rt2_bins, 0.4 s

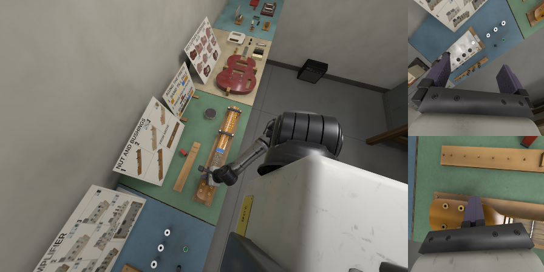R 226 -171 69, 60 17 -78, 27 -96 0, 0. L 294 375 534, 25 -17 -95, -74 -67 -8, 94. Base. Head -69 66. Camera 182 -56 890, 15 -39 -91, -93 -36 0

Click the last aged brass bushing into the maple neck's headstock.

0 129 128 159 130 124 128 146 128 128 128 128 128 128 0 128 128 128 128 128
